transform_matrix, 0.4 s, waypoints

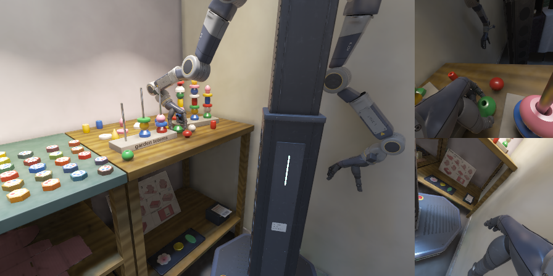R 104 -289 706, 0 0 -100, 65 76 0, 96, tips 15 -12 123, 21 106 124, 4 106 125, -13 107 122, -28 104 102. L 193 463 868, -30 -8 -95, -18 98 -3, 28, tips 14 -16 124, 15 -74 125, 7 -44 66, -10 -40 59, -21 -40 53. Base. Camera -792 128 1172, 93 18 -32, 19 -98 1
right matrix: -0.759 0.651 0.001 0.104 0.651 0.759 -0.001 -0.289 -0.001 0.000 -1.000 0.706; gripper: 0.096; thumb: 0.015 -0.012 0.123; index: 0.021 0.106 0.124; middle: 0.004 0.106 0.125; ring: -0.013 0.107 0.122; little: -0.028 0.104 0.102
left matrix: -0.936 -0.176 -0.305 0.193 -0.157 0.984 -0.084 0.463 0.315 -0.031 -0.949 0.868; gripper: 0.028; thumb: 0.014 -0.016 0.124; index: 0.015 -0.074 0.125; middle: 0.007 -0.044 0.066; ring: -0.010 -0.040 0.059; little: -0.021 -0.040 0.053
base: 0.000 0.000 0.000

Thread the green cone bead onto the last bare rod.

right matrix: -0.759 0.651 0.002 0.103 0.651 0.759 -0.001 -0.289 -0.002 0.001 -1.000 0.706
left matrix: -0.875 -0.395 -0.279 0.196 -0.366 0.918 -0.150 0.501 0.316 -0.029 -0.948 0.904; gripper: 0.013; thumb: 0.015 -0.033 0.121; index: 0.017 -0.056 0.121; middle: 0.007 -0.045 0.063; ring: -0.010 -0.042 0.056; little: -0.021 -0.040 0.052
